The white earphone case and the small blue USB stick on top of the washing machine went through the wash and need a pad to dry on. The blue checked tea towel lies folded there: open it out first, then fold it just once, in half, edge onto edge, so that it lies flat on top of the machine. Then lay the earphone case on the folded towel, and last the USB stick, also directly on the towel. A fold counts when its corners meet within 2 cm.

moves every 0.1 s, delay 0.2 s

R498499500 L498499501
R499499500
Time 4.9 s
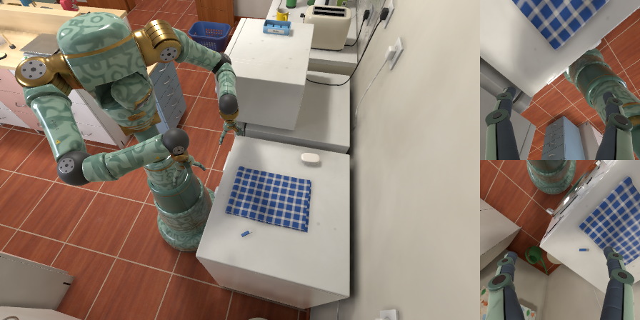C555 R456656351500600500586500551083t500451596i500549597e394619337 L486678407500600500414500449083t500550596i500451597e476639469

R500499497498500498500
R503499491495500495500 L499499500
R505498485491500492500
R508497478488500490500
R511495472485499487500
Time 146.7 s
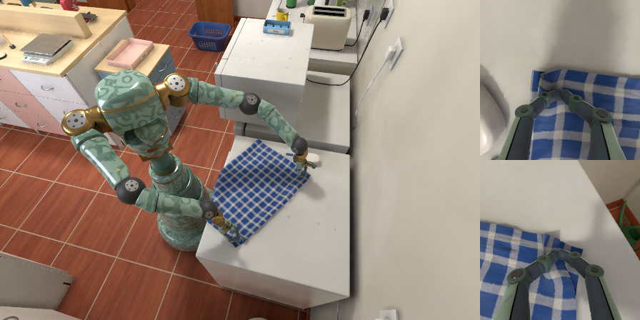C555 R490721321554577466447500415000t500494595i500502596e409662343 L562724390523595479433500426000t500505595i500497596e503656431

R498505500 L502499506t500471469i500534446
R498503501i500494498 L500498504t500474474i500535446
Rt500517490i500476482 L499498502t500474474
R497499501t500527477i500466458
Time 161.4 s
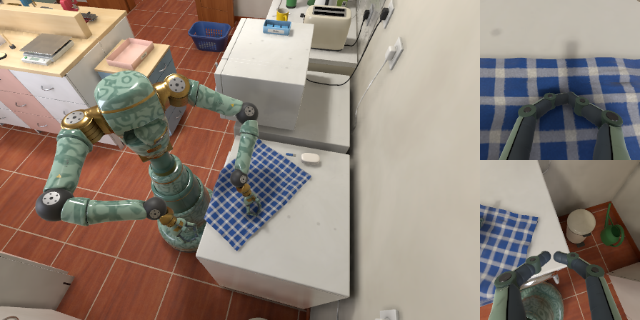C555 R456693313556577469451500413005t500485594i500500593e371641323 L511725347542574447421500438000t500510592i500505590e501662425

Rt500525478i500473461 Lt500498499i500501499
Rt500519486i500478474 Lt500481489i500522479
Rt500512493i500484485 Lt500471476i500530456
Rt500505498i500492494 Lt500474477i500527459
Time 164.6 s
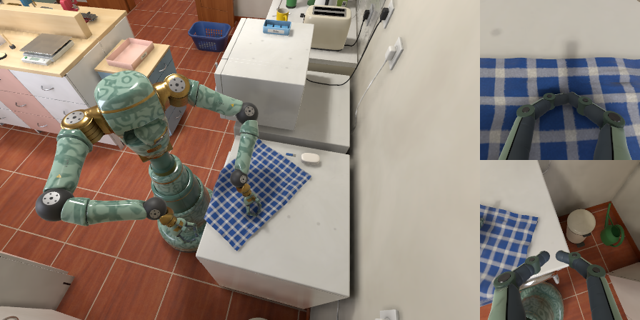C555 R456693313556577469451500413000t500488593i500497592e371641323 L511725347542574447421500438000t500512592i500504590e501662425

Rt500516489i500480479 Lt500476485i500527471
Rt500509494i500487488 Lt500469473i500531451
Rt500502499i500495497 Lt500476481i500525466
Rt500494502i500506504 Lt500483488i500521478
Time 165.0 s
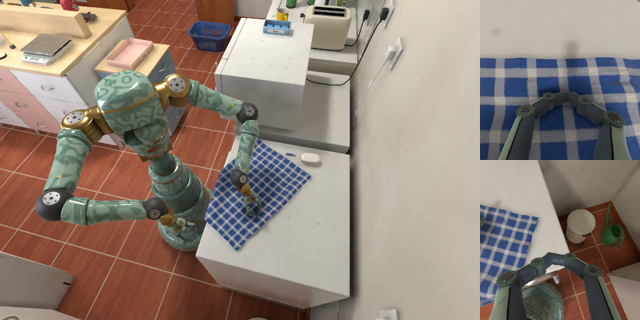C555 R456693313556577469451500413000t500491591i500495590e371641323 L511725347542574447421500438000t500510592i500505590e501662425

Rt500493503i500508505 Lt500490494i500514488
Lt500497499i500506497
Rt500508497i500491494 Lt500505502i500495504
Rt500524485i500473471 Lt500506503i500492505
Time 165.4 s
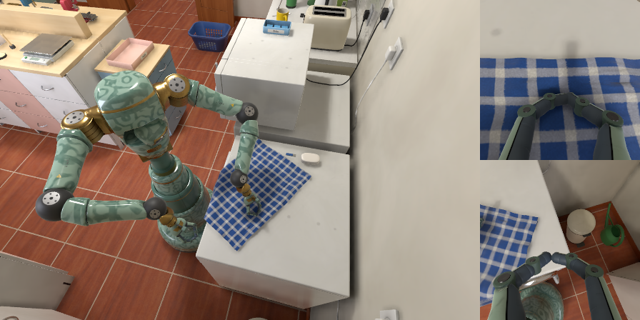C555 R456693313556577469451500413002t500485593i500498592e371641323 L511725347542574447421500438000t500510591i500505590e501662425

Rt500531473i500469451 Lt500505502i500493504
Rt500524481i500475466 Lt500493498i500508495
Rt500518488i500480478 Lt500477486i500526473
Rt500511494i500486488 Lt500469473i500531451
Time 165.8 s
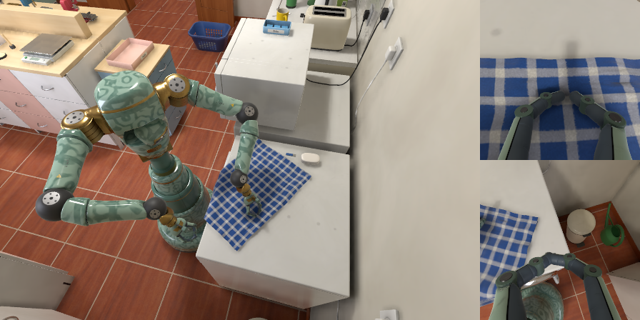C555 R456693313556577469451500413000t500490591i500495589e371641323 L511725347542574447421500438006t500515594i500499594e501662425

Rt500504499i500494497 Lt500475479i500526464
Rt500496502i500504503 Lt500482487i500521477
Rt500493503i500508505 Lt500489493i500515487
Lt500496498i500507496
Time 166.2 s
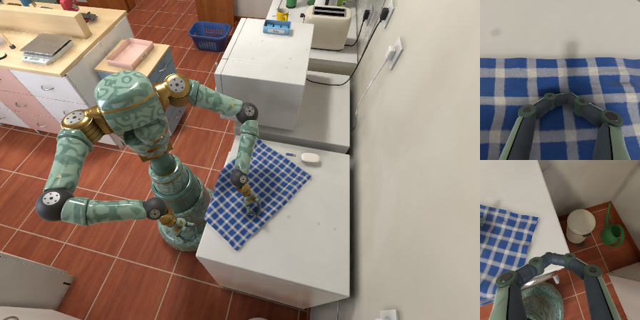C555 R456693313556577469451500413000t500489592i500495590e371641323 L511725347542574447421500438000t500509591i500505590e501662425

Rt500509496i500490493 Lt500504502i500497503
Rt500525483i500472469 L499500501t500506503i500493505
Rt500531473i500470452 L499501501t500505502i500493504
Rt500524481i500475466 L499502501t500492496i500509493
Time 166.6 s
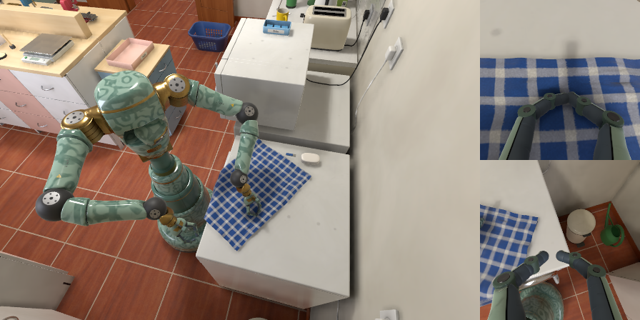C555 R456693313556577469451500413003t500485594i500499593e371641323 L511725347542574447421500438000t500512593i500504591e501662425

Rt500517488i500480478 Lt500476484i500527471
Rt500510494i500486488 L499499500t500469473i500531451
Rt500503499i500495497 L499499500t500472476i500528458
Rt500495502i500505504 Lt500473477i500528460
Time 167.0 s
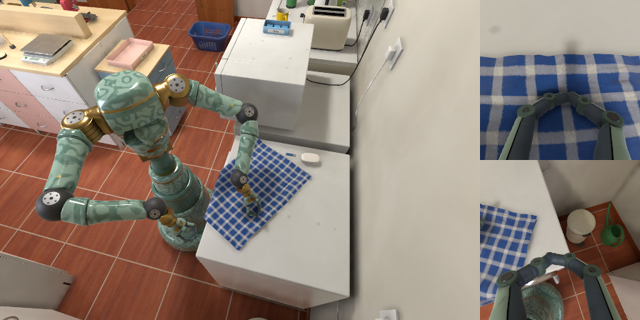C555 R456693313556577469451500413000t500490591i500495590e371641323 L511726347542574447421500438000t500510592i500505590e501663424

Rt500494503i500508505 L499500501t500473478i500529460
Rt500495502i500507504 L500500500t500474478i500528461
Rt500508497i500491493 L501500500t500475482i500527467
Rt500524485i500473471 L504500499499499500500t500472476i500528458
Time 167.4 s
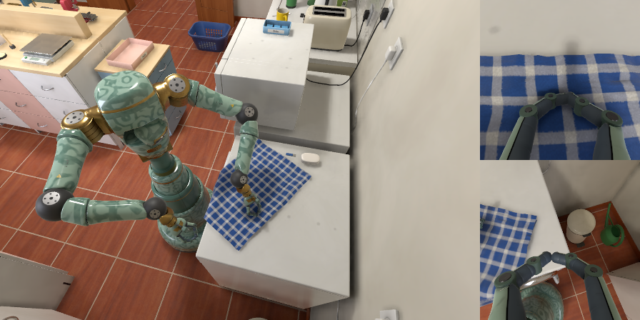C555 R456693313556577469451500413001t500486593i500498593e371641323 L511726347542574447421500438000t500510592i500506590e501663424

Rt500531473i500469452 L508500497t500471476i500529458
Rt500524480i500475466 L512500495500498499500i500529457
Rt500518488i500479478 L516500494500496499500
Rt500510494i500486488 L519501493500496499500i500529457
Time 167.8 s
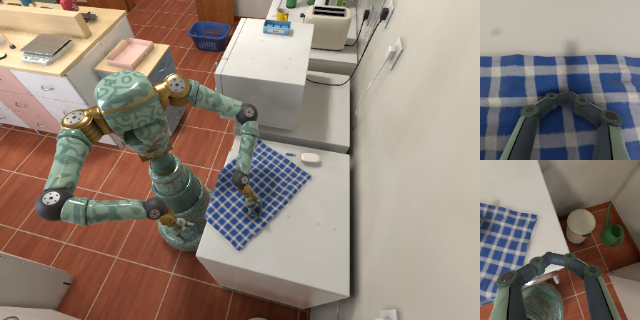C555 R455693313556577468451500413000t500490592i500495590e371641323 L513726346542573446422500438000t500510592i500506591e501663424

Rt500503499i500494497 L521501493499496499500
Rt500495502i500505504 L521500493499495499500t500470476i500530457
Rt500494503i500508505 L522500493500495500500
Rt500495502i500507504 L521501492500496500500
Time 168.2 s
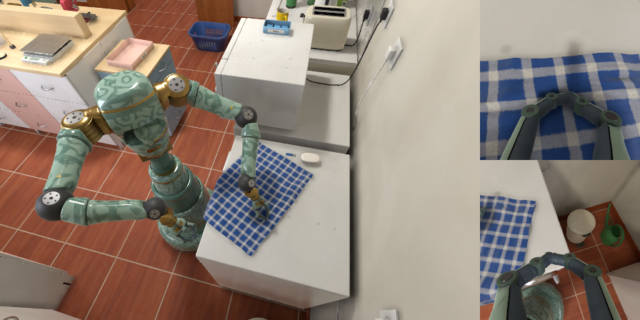C555 R455693313556577469451500413000t500489592i500495590e371641323 L520726343546572448425500434000t500510592i500506591e500663420

Rt500508496i500491493 L522501493500496499500t500469475i500529456
Rt500524484i500473470 L522501493500495499500
Rt500531473i500469451 L522500492500495499500
Rt500524481i500475466 L521500493500495499500
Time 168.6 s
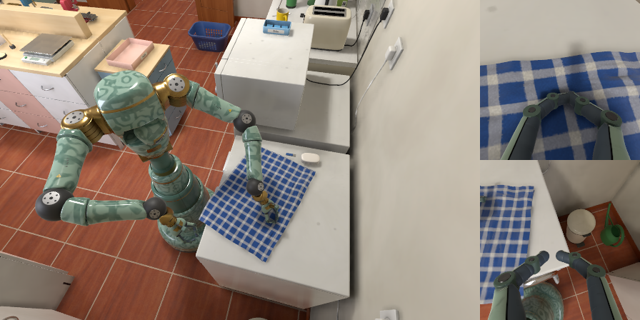C555 R455693313556577469451500413003t500485594i500499593e371641323 L530726340550572451430500429000t500511593i500507591e498664415

Rt500518488i500479478 L521501493499496499500
Rt500511494i500486488 L520501494499496499500
Rt500503499i500494497 L516500495500497499500
Rt500495502i500505504 L512500496500497500500
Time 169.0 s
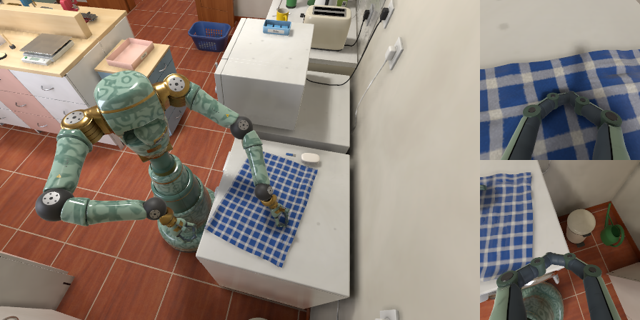C555 R456693313556577469451500413000t500490591i500495590e371641323 L539726336553571454435500424000t500511593i500507591e495665408

Rt500494503i500507505 L508500498
Rt500495502i500507504 L504500500
Rt500508497i500491493 L501500501
Rt500524484i500473470
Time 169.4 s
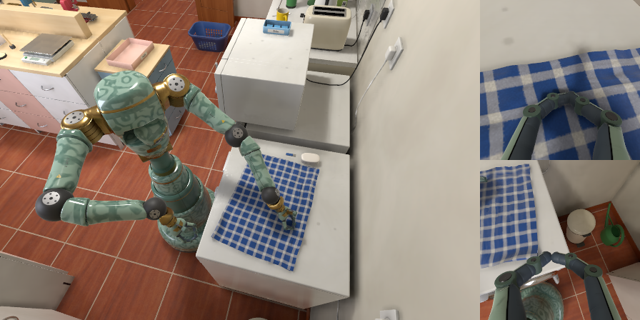C555 R455693313556577469451500413001t500486594i500498593e371641323 L545726334555571455438499422000t500511593i500507591e490667400

Rt500531472i500470451
Rt500524480i500475466
Rt500518488i500479478
Rt500511494i500486488
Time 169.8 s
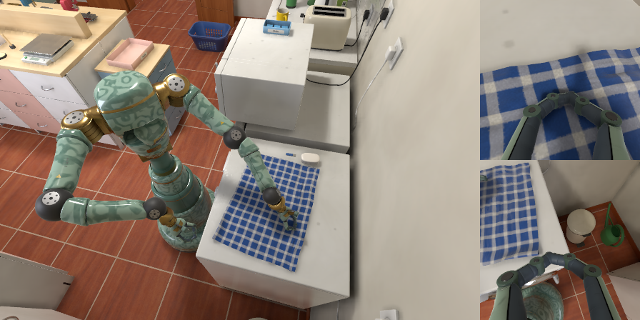C555 R455693313556577469451500413000t500491591i500495590e371641323 L546726333555570455438499422000t500511593i500507591e489667399

Rt500503499i500494497
Rt500495502i500505504
Rt500494502i500507504
Ri500507504
Rt500511495i500487490
Rt500526483i500472467
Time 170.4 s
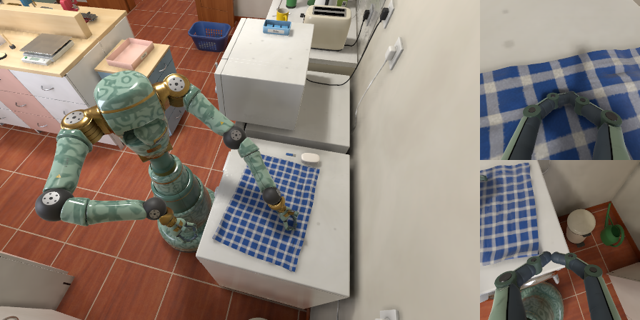C555 R455693313556577469451500413001t500486593i500498592e371641323 L546726333555570455438499422000t500511593i500507591e489667399

Rt500530474i500470452
Rt500523482i500475468
Rt500516489i500480480
Rt500509495i500487490
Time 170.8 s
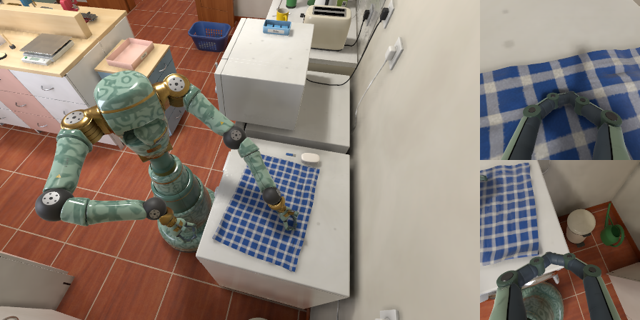C555 R455693313556577469451500413000t500491591i500495590e371641323 L546726333555570455438499422000t500511593i500507591e489667399

Rt500502500i500496498
Rt500494503i500507505
Rt500494502
hold
Rt500515492i500483485
Rt500528479i500470460
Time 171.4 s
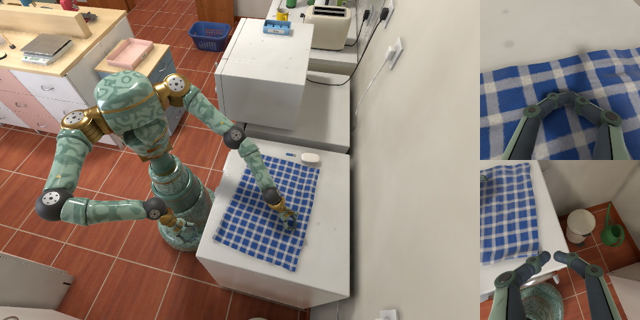C555 R455693313556577469451500413005t500484594i500500594e371641323 L546726333555570455438499422000t500511593i500507591e489667399

Rt500530475i500471453
Rt500522484i500476471
Rt500515491i500482482
Rt500508496i500489491
Rt500501500i500498499
Rt500494503i500507505
Rt500494502
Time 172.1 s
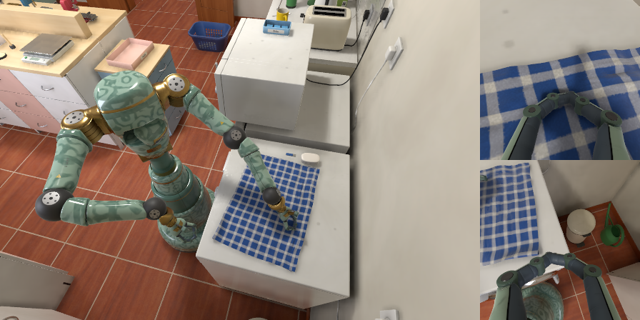C555 R455693313556577469451500413000t500490592i500495590e371641323 L546726333555570455438499422000t500511593i500507591e489667399

hold
Rt500515492i500482484
Rt500528479i500470460
Rt500529474i500471453
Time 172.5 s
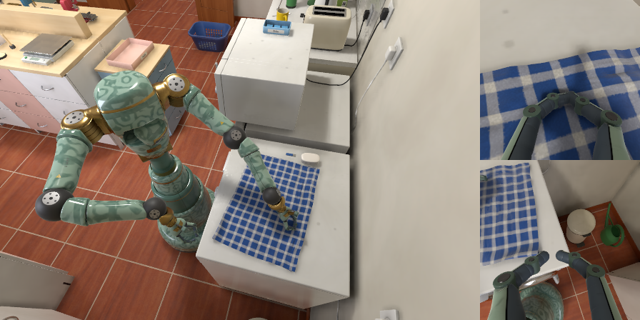C555 R455693313556577469451500413006t500484594i500501594e371641323 L546726333555570455438499422000t500511593i500507591e489667399

Rt500522484i500476471
Rt500515491i500481482
Rt500508497i500489492
Rt500501501i500498500
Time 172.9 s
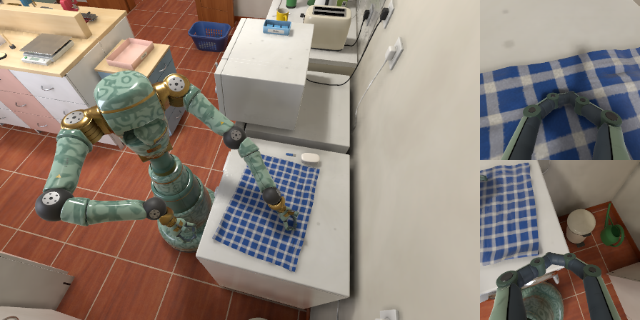C555 R455693313556577469451500413000t500490592i500495590e371641323 L546726333555570455438499422000t500511593i500507591e489667399

Rt500494503i500507505
hold
Rt500496501
Rt500515491i500482484
Rt500528479i500470461
Rt500529474i500471453
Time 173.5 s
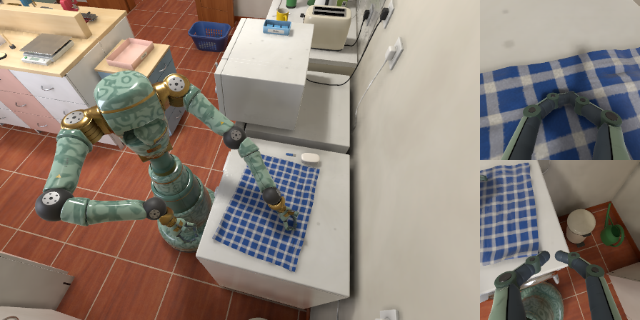C555 R455693313556577469451500413006t500484595i500501594e371641323 L546726333555570455438499422000t500511593i500507591e489667399

Rt500522484i500476471
Rt500515491i500481482
Rt500508496i500489491
Rt500501500i500498499
Rt500494503i500507505
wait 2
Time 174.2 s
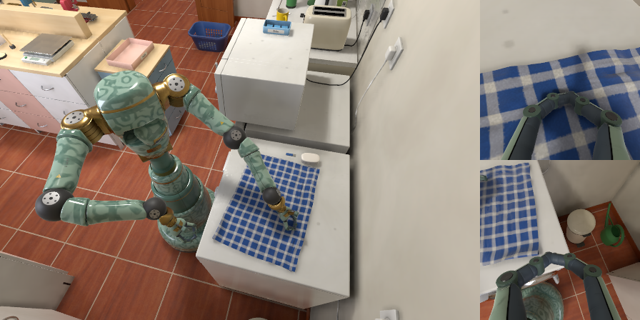C555 R455693313556577469451500413000t500489592i500495590e371641323 L546726333555570455438499422000t500511593i500507591e489667399

Rt500515492i500482485
Rt500528479i500470461
Rt500529474i500471453
Rt500522483i500476470
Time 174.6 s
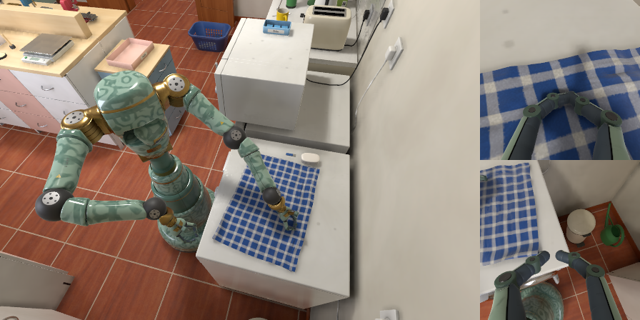C555 R455693313556577469451500413000t500487594i500498593e371641323 L546726333555570455438499422000t500511593i500507591e489667399

Rt500515491i500481482
Rt500508496i500489491
Rt500501500i500498499
Rt500494503i500507505
Rt500494502
Rt500496501
Rt500514493i500484486
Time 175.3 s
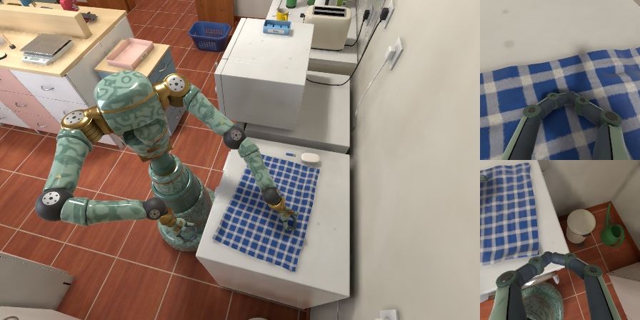C555 R455693313556577469451500413000t500488593i500496591e371641323 L546726333555570455438499422000t500511593i500507591e489667399

Rt500528480i500470462
Rt500530474i500471452
Rt500522483i500475469
Rt500516490i500481481
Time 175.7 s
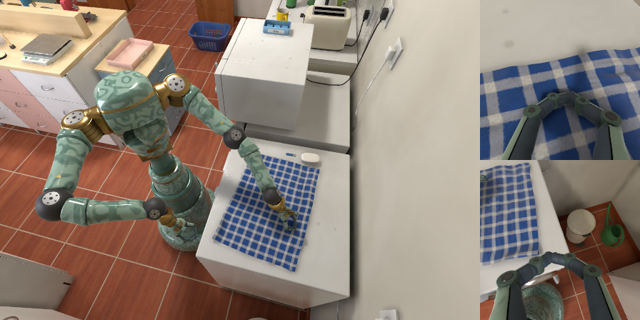C555 R455693313556577469451500413000t500490592i500495590e371641323 L546726333555570455438499422000t500511593i500507591e489667399

Rt500509495i500488490
Rt500501500i500497499
Rt500494503i500507505
Rt500494502
hold
Rt500512494i500485488
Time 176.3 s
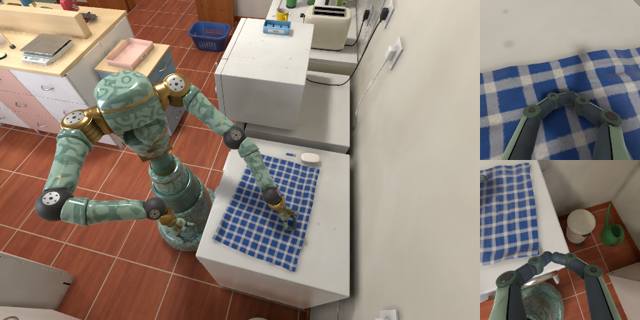C555 R455693313556577469451500413000t500487594i500498593e371641323 L546726333555570455438499422000t500511593i500507591e489667399

Rt500526482i500471465
Rt500530474i500470452
Rt500523482i500475468
Rt500517489i500480480
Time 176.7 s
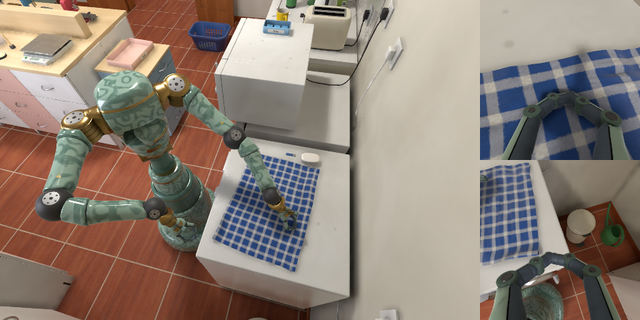C555 R455693313556577469451500413000t500490591i500495590e371641323 L546726333555570455438499422000t500511593i500507591e489667399

Rt500509495i500487490
Rt500502500i500496498
Rt500494503i500507505
Rt500494502
Rt500496501
Rt500511495i500487490
Rt500526483i500472467
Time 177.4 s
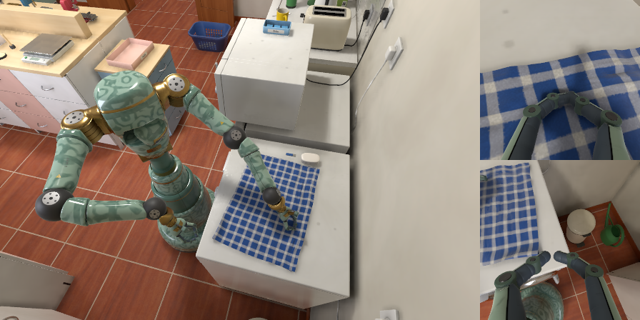C555 R455693313556577469451500413005t500485594i500500594e371641323 L546726333555570455438499422000t500511593i500507591e489667399

Rt500530474i500470451
Rt500524481i500475466
Rt500517489i500480479
Rt500510495i500486489
Rt500503499i500495497
Rt500495502i500506504
Rt500494502i500507504
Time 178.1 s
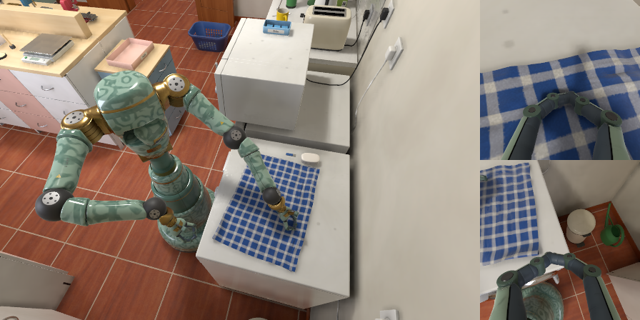C555 R455693313556577469451500413000t500490592i500495590e371641323 L546726333555570455438499422000t500511593i500507591e489667399

Rt500494502i500509505 L498499502
Rt500490502i500517505 L498496503
Rt500485502i500528504 L498491505501499500500
Rt500484501i500529501 L498483508501498501500t500469474
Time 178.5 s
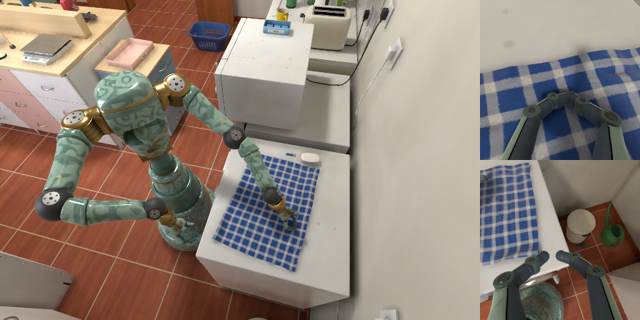C555 R455693313556577469451500413008t500483594i500502595e371641323 L546726333555571456438499422000t500511593i500507591e489667399

Rt500490500 L499476515502496502500t500471478i500527462
Rt500496500i500510499 L501471524504494504500t500486494i500515486
L503471532505493507500t500514504i500490503
Rt500501501 L507474540505492508500t500528502i500459506
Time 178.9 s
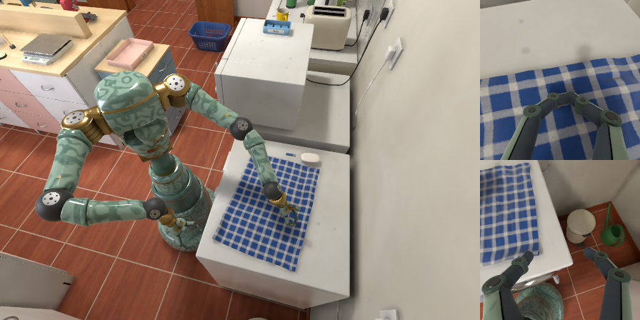C555 R456693313556577469451500413053t500467596i500531597e371641323 L547719338556573460441500419000t500511593i500507591e495662405

Rt500501500i500499499 L511481546504491508500t500527502i500455505
Rt500501500i500499500 L514489550504491508500t500517499i500463502
Rt500501500 L515495552503491508500i500482498
L517497553503491507500t500501500
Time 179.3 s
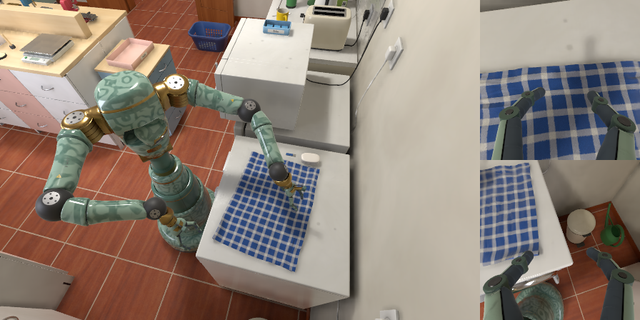C555 R456693313556577469451500413053t500468596i500531597e371641323 L551710355551581471452500412052t500536597i500473599e503654420

Rt500501500i500499500 L517498554503491507500
L517499554503491507500
L517499553503491507500t500499500i500501500
L517499553503491507500i500501500
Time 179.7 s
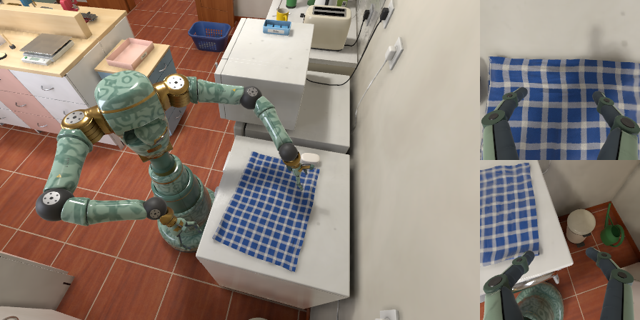C555 R456693313556577469451500413051t500469596i500531597e371641323 L558709378545588482464499407066t500539596i500462597e505651434

L517499552503491506500
L516501549502492506500
L514503543502494505500
L511504534502495503500
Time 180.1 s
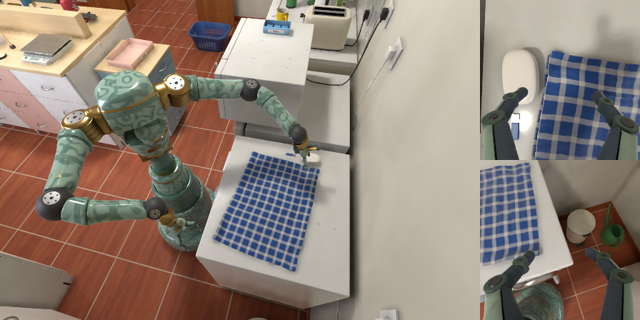C555 R456693313556577469451500413051t500469596i500531597e371641323 L566710400538592491476500403064t500538596i500463597e504649443

L507505524
L504504514500498500500
L502503508
hold
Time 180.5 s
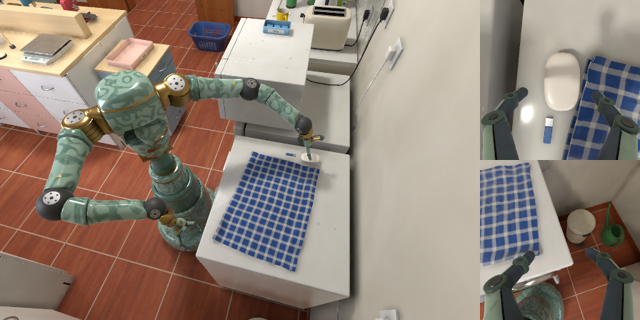C555 R456693313556577469451500413051t500469596i500531597e371641323 L571712413534594495482501402064t500538596i500463597e504650445

hold
hold
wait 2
L497498500
hold
